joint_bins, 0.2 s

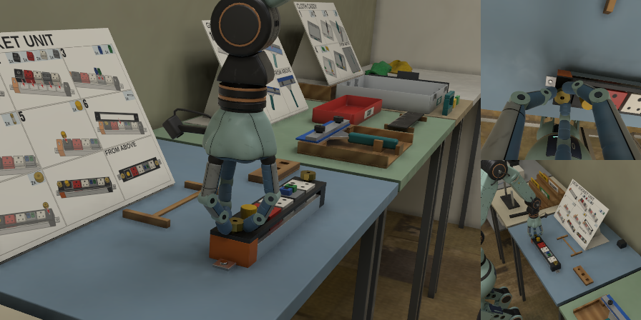R joints -10 15 125 -4 30 124, 357 69 855, 0 0 -100, -35 -94 0, 18, tips 0 -15 146, 18 1 145, -10 14 146. Torso joints 220. Base. Camera 28 750 1145, 42 -87 -26, -89 -45 6

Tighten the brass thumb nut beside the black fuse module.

128 128 128 128 128 168 5 129 128 128 127 130 128 127 126 128 128 128 128 128
